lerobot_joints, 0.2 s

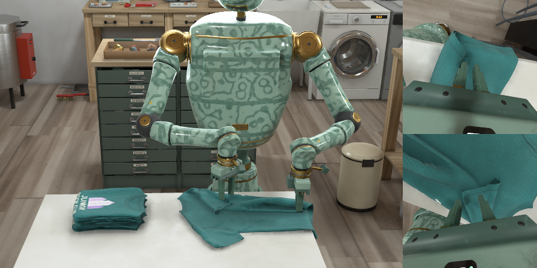R joints 42 21 -75 102 79 -112 67, 337 -58 833, -1 0 -100, 68 -73 -1, 36. L joints 30 31 -52 98 75 -111 -8, 392 188 815, -1 1 -100, 100 -2 -1, 14. Torso joints 405. Base. Camera 2121 -178 1803, -92 2 -38, 2 100 1
{"right_j1.pos": 42.1, "right_j2.pos": 21.5, "right_j3.pos": -75.3, "right_j4.pos": 102.2, "right_j5.pos": 79.1, "right_j6.pos": -112.3, "right_j7.pos": 67.0, "right_grip.pos": 33, "left_j1.pos": 30.2, "left_j2.pos": 31.5, "left_j3.pos": -51.7, "left_j4.pos": 97.7, "left_j5.pos": 75.4, "left_j6.pos": -111.0, "left_j7.pos": -8.1, "left_grip.pos": 13, "t1.pos": 405.4, "forward.pos": 0.0, "left.pos": 0.0, "turn_left.pos": 0.0}

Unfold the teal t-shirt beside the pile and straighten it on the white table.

{"right_j1.pos": 41.4, "right_j2.pos": 21.4, "right_j3.pos": -75.5, "right_j4.pos": 101.6, "right_j5.pos": 77.9, "right_j6.pos": -111.2, "right_j7.pos": 65.7, "right_grip.pos": 33, "left_j1.pos": 29.8, "left_j2.pos": 31.0, "left_j3.pos": -51.9, "left_j4.pos": 96.3, "left_j5.pos": 73.9, "left_j6.pos": -109.3, "left_j7.pos": -9.5, "left_grip.pos": 13, "t1.pos": 405.4, "forward.pos": 0.0, "left.pos": 0.0, "turn_left.pos": 0.0}
